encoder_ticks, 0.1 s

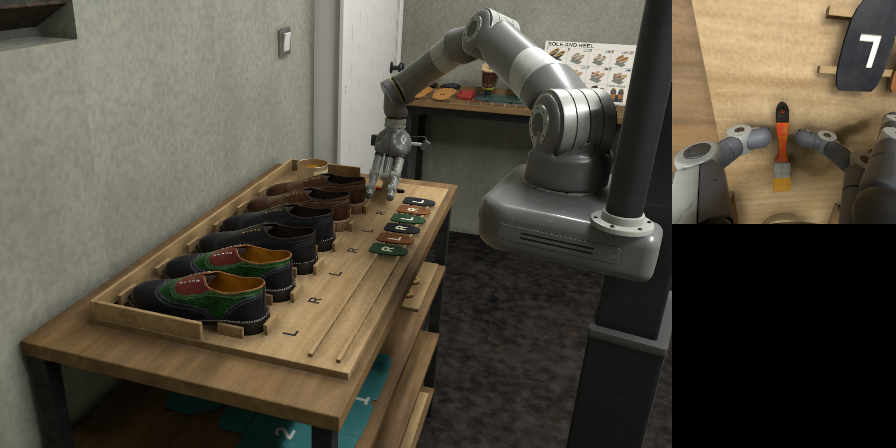R joints 51 69 23 58 -41 71 -152, 603 -441 23, -1 9 -100, -20 98 9, 28, tips 0 -27 158, 30 124 157, 0 24 161, -30 121 160. Torso joints 852. Base. Camera -135 1151 641, 46 -80 -39, -86 -50 2
2631,2837,2308,2703,1585,2859,319,28,0,-27,158,30,124,157,0,24,161,-30,121,160,852,0,0,2048

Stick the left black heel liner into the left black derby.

2632,2824,2308,2709,1586,2866,316,29,0,-27,158,30,124,157,0,24,161,-30,125,156,852,0,0,2048
